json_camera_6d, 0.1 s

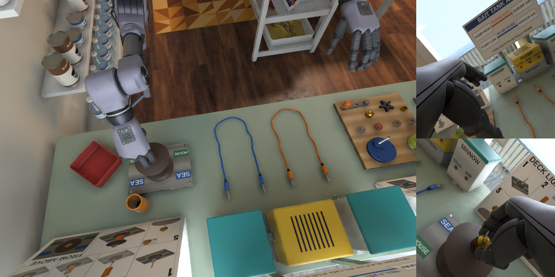R -176 45 637, 2 42 91, 38 83 -40, 18, tips 15 31 124, 22 64 125, 5 62 125, -12 42 56, -27 39 52. L 376 -227 610, 2 74 67, -18 -66 73, 96, tips 15 12 123, 26 -105 124, 5 -106 125, -16 -106 122, -40 -102 103. Base. Camera 740, -4 -42 -91
{"right": {"position": [-0.176, 0.045, 0.637], "rotation": [0.923, -0.358, 0.140, 0.384, 0.834, -0.395], "gripper": 0.018, "thumb": [0.015, 0.031, 0.124], "index": [0.022, 0.064, 0.125], "middle": [0.005, 0.062, 0.125], "ring": [-0.012, 0.042, 0.056], "little": [-0.027, 0.039, 0.052]}, "left": {"position": [0.376, -0.227, 0.610], "rotation": [-0.984, 0.132, -0.123, -0.180, -0.656, 0.733], "gripper": 0.096, "thumb": [0.015, 0.012, 0.123], "index": [0.026, -0.105, 0.124], "middle": [0.005, -0.106, 0.125], "ring": [-0.016, -0.106, 0.122], "little": [-0.040, -0.102, 0.103]}, "base": [0.000, 0.000, 0.000]}

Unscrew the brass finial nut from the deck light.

{"right": {"position": [-0.176, 0.045, 0.637], "rotation": [0.641, -0.709, 0.296, 0.767, 0.572, -0.292], "gripper": 0.003, "thumb": [0.016, 0.042, 0.120], "index": [0.021, 0.058, 0.123], "middle": [0.005, 0.056, 0.122], "ring": [-0.012, 0.042, 0.056], "little": [-0.027, 0.040, 0.051]}, "left": {"position": [0.377, -0.227, 0.611], "rotation": [-0.984, 0.133, -0.121, -0.179, -0.656, 0.733], "gripper": 0.096, "thumb": [0.015, 0.012, 0.123], "index": [0.026, -0.105, 0.124], "middle": [0.005, -0.106, 0.125], "ring": [-0.016, -0.106, 0.122], "little": [-0.040, -0.102, 0.103]}, "base": [0.000, 0.000, 0.000]}
